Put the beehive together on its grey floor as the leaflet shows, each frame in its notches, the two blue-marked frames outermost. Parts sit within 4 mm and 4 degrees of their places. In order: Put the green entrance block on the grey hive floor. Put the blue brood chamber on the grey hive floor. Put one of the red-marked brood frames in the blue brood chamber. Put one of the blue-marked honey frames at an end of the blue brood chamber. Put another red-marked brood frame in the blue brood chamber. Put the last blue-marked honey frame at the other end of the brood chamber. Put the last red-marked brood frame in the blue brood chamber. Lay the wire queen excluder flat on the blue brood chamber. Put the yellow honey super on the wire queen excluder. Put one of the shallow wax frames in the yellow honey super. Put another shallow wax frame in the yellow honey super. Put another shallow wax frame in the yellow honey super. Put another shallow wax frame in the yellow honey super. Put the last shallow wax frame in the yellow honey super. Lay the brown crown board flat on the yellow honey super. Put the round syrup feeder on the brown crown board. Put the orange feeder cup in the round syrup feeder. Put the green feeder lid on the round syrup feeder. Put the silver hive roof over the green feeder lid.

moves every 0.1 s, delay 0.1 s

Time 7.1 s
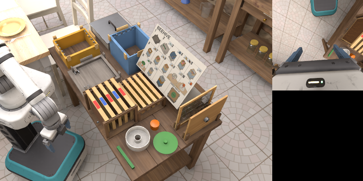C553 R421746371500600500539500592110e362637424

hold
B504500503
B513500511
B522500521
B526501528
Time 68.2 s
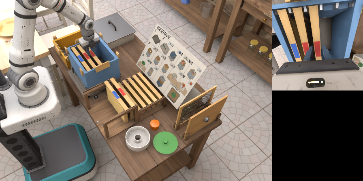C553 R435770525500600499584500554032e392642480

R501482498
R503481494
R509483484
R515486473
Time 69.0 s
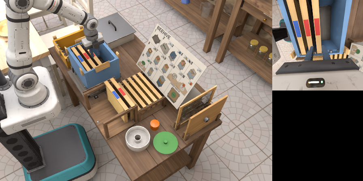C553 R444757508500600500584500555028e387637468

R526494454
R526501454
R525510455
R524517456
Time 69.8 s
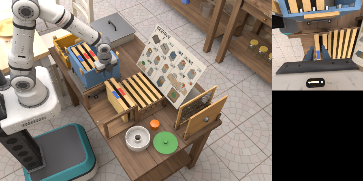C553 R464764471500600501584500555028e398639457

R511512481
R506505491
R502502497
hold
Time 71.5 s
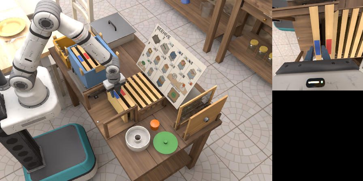C553 R473782455500600499584501555028e417648452

hold
R500500500500500500482
R500500500
hold
hold
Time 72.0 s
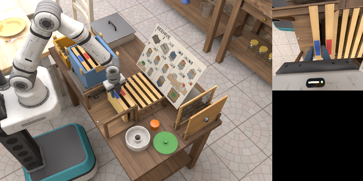C553 R474782455500600499584500555025e417648452

hold
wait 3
R500492500
R500483500
R500468500
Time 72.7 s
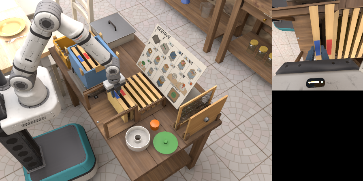C553 R473781455500600499584501555022e417648452

R499454500
R500445500
R500442500
R500443500
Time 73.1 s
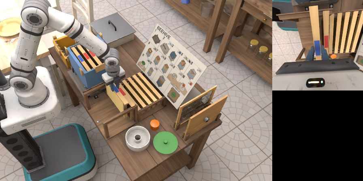C553 R473765456500600499584501555022e406642452

R500443500
R499445502
R499448506
R498451516
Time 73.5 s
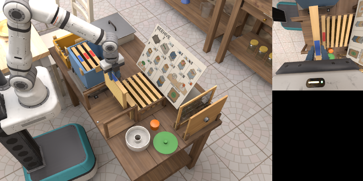C553 R473742456500600499584501555022e392637451

R498452526
R495456535
R493461540
R490471545
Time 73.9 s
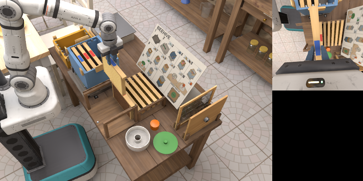C553 R472723465500600499584501555022e385635452

R487480549
R484490552
R483496553
R482500553501500500500
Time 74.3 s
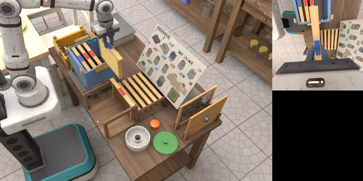C553 R467714485500600499584501555022e381634456

R482501553
R482502553
R482502553
R482502553
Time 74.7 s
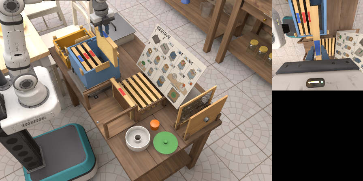C553 R460715507500600499584500555022e382635461

R482503552
R483504547
R486504539
R491502525
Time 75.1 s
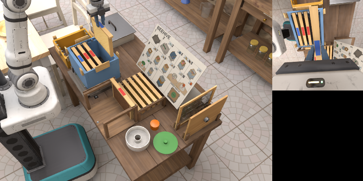C553 R453717528500600499584501555022e385637468

R495501512
hold
hold
R500498500
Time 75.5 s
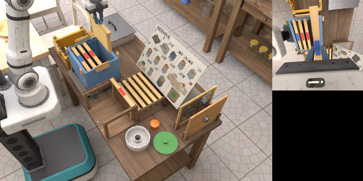C553 R451718535500600500584500555022e386638472

hold
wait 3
R500505500
R500515500
R500531500
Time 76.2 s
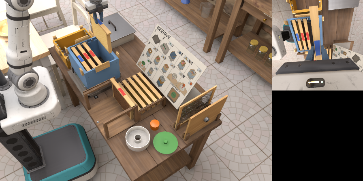C553 R451719535500600500584500555022e386638472

R500543499
R499551499501500500500
R499554500
R499555500501500501500
